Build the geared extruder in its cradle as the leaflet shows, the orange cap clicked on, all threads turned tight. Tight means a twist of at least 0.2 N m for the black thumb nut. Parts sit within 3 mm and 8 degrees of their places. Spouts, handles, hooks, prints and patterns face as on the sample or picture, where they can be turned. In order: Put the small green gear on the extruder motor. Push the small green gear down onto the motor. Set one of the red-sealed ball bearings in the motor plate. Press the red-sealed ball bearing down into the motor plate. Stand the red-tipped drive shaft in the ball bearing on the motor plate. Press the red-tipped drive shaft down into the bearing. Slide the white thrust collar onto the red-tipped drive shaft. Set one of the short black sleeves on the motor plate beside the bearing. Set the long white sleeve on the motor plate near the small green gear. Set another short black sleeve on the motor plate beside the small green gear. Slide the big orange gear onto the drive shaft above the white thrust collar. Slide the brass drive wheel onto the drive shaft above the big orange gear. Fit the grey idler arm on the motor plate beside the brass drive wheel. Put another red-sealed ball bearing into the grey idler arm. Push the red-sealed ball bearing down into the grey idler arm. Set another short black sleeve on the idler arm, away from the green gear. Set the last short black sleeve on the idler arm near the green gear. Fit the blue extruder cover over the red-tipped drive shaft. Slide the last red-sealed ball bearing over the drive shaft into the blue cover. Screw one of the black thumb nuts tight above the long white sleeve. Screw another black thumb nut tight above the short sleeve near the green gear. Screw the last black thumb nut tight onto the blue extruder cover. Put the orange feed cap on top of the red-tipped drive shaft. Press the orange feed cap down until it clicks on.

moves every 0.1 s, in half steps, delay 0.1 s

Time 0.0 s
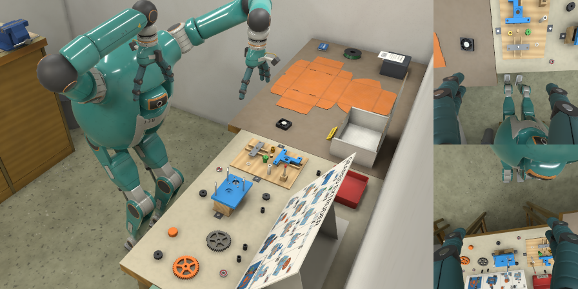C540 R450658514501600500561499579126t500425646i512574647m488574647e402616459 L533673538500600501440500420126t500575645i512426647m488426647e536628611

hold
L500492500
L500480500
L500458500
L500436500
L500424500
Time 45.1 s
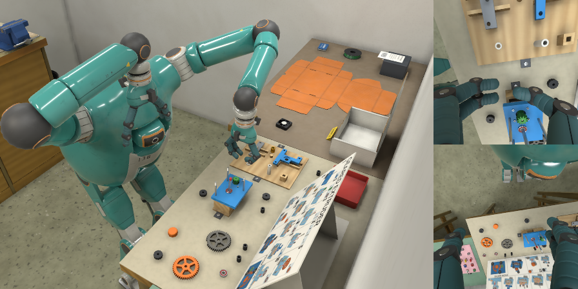C540 R452658460501600500562499579126t500425646i512574647m488574647e404616405 L525716492501600500574500432019t500519629i512483631m488483630e543635561

L532550557500502500500
L522550540
L511540521
L506528509
hold
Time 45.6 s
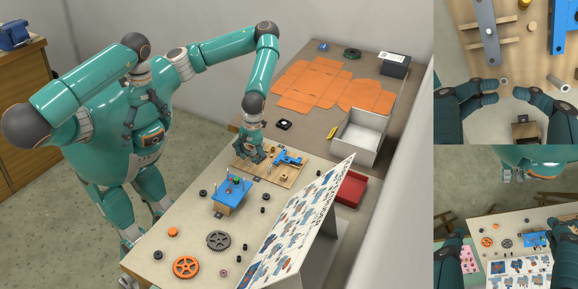C540 R452658460501600500562499579126t500425646i512574647m488574647e404616405 L530727502500600500573500432019t500519629i512483631m488483630e544640569

L500504500
L500500500
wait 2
L500506500
L500512500
L498520499
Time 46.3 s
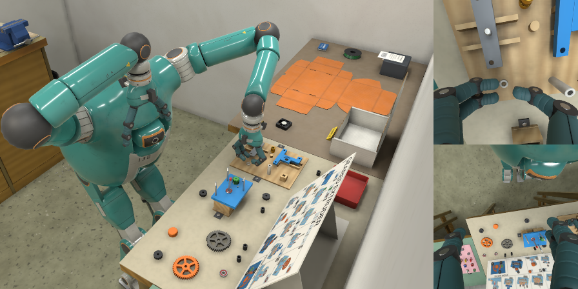C540 R452658460501600500562499579126t500425646i512574647m488574647e404616405 L530729502501600500573500432019t500519629i512483631m488483630e544641569

L498522499499500502500
L498518499
L500512500
L500506500
hold
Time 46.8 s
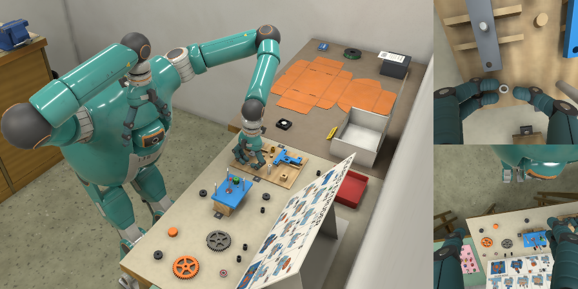C540 R452658460501600500562499579126t500425646i512574647m488574647e404616405 L529732502500600500573500432019t500519629i512483630m488483630e545643568

hold
Lt500496500i500505500m500504500
hold
Lt500496500m500504500
Lt500497500i500504500m500504500
Lt500497500i500504500m500504500
Lt500497500i500504500m500504500
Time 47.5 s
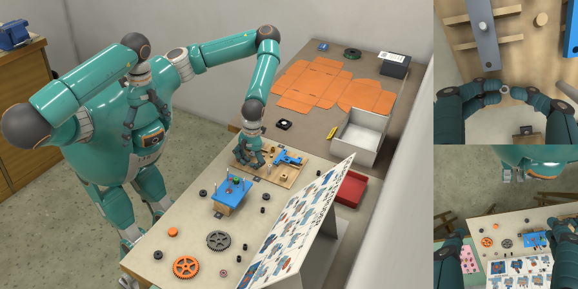C540 R452658460501600500562499579126t500425646i512574647m488574647e404616405 L530732502500600500573500432009t500514629i512488630m488488630e545643568

Lt500496501i500504501m500504501
Lt500501501i500504501m500504501
Lt500501500i500505500m500505500
Lt500499499i500501499m500501499
Lt500496498i500501498m500501498
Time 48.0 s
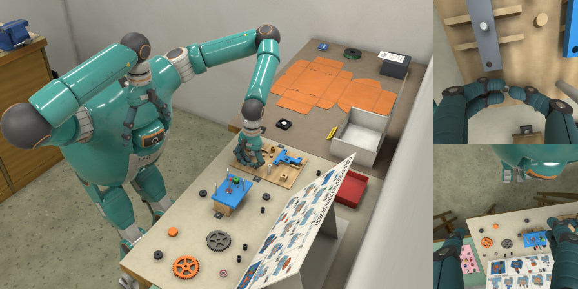C540 R452658460501600500562499579126t500425646i512574647m488574647e404616405 L529732502500600500573500432005t500514630i512492631m488492631e545643568

hold
Lm500502499
hold
hold
L499494502
L499484502
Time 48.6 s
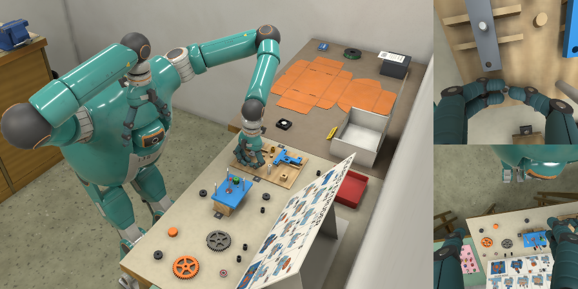C540 R452658460501600500562499579126t500425646i512574647m488574647e404616405 L529732502500600500573500432004t500512629i512491630m488491631e545642568

L498466496500498500500
L494450485
L486438466500496500500e491470476
L477434447500492500500e490466454
L469440431500490500500e489468436
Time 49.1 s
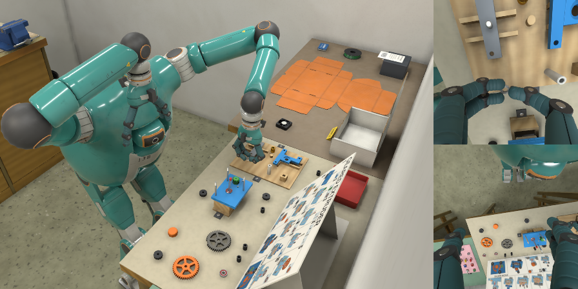C540 R452658460501600500562499579126t500425646i512574647m488574647e404616405 L527720497500600500575500434004t500512629i512491630m488491631e543636564

L465446418500490500500e485470418
L463450414500490500500
L463452414500488500500
L463454414500488500500
L463458416500490500500
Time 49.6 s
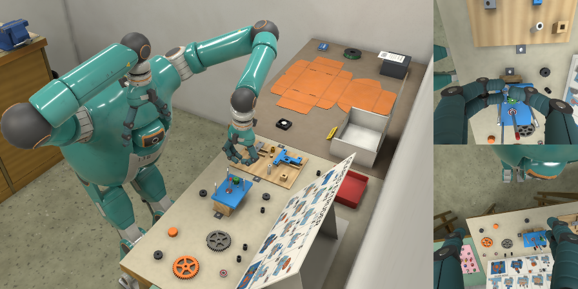C540 R452658459501600500562499579126t500425646i512574647m488574647e404616405 L518706474500600500581500442004t500512629i512491630m488491631e538630542

L466472423500490500500
L473488437500492500500
L483506459
L493516482497498500500
L498514496
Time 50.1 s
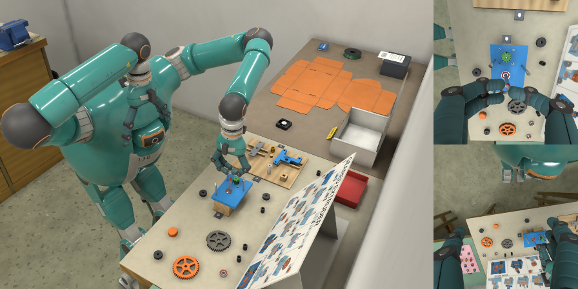C540 R452658459501600500562499579126t500425646i512574647m488574647e404616405 L511702458500600500585500447004t500512629i512491630m488491631e532630528

hold
L500502500500500500500
hold
hold
L504502498
L506504495501500498500
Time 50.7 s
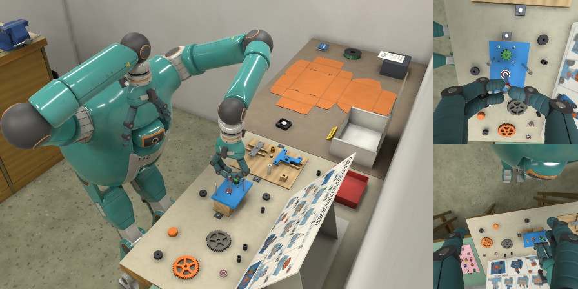C540 R452658460501600500562499579126t500425646i512574647m488574647e404616405 L511703458500600500585500448004t500512629i512491630m488491631e532630528

L506506495
hold
L501502498
hold
hold
L500502500502500501500
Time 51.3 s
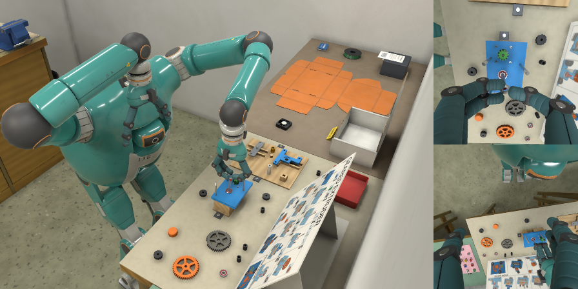C540 R452658460501600500562499579126t500425646i512574647m488574647e404616405 L512704457501600500585499448004t500512629i512491630m488491631e532631527

L499504502
L497506500502500501500
L500506500
L500506500
hold
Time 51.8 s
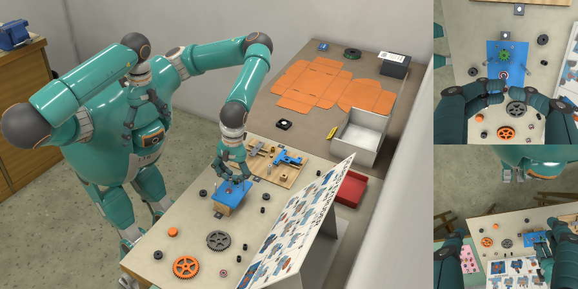C540 R452658460501600500562499579126t500425646i512574647m488574647e404616405 L512705457500600501585501448004t500512629i512491630m488491631e532632526

hold
hold
L500510500e496498495
L499522502
L498528503
